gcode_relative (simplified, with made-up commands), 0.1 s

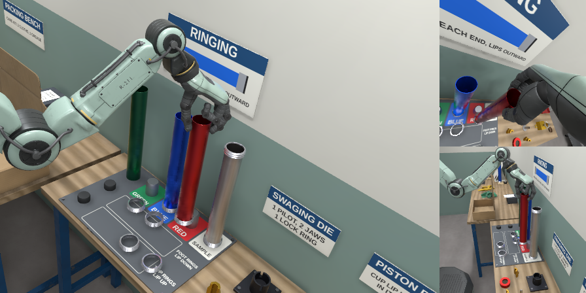R 746 -86 398, 0 0 -100, 94 -35 0, 42, tips 21 24 149, 31 86 150, 8 85 150, -13 51 67. Camera 150 -727 918, 61 57 -55, 76 -63 18

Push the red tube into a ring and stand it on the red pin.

G91 G1 X13.6 Y4.3 Z1.0 A0.0 B0.0 C0.0 S27.2
